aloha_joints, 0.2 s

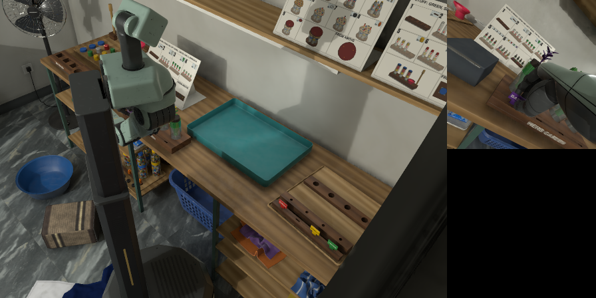R joints -107 38 53 -57 -85 85, 71 693 75, 31 14 -94, 86 38 34, 12, tips 19 41 149, 30 72 150, 8 72 150, -13 49 77. Torso joints 661. Base. Camera -116 -1086 1400, 28 68 -68, 93 -36 3
[-1.862, 0.668, 0.920, -0.989, -1.478, 1.488, 0.11, 0.019, 0.041, 0.149, 0.030, 0.072, 0.150, 0.008, 0.072, 0.150, -0.013, 0.049, 0.077, 0.661, 0.000, 0.000, 0.000]

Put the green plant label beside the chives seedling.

[-1.862, 0.668, 0.921, -0.988, -1.478, 1.487, 0.10, 0.019, 0.041, 0.149, 0.031, 0.072, 0.150, 0.008, 0.072, 0.150, -0.013, 0.048, 0.079, 0.661, 0.000, 0.000, 0.000]
